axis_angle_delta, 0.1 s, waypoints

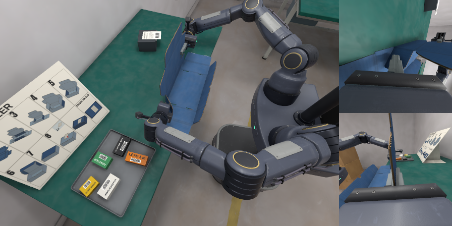R 596 -221 136, 13 99 0, 99 -13 0, 3. L 611 67 43, -2 -82 -58, -15 -57 81, 0. Base. Camera 504 473 711, 11 -49 -87, -98 -20 -1

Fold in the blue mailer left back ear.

right position: 0.0 -0.1 -0.2; rotation: -0.76 -0.29 -0.58 0.6; gripper: 0.0
left position: -1.9 -2.2 0.4; rotation: 0.23 -0.83 0.51 8.8; gripper: 0.0
base: 0.0 0.0 0.0
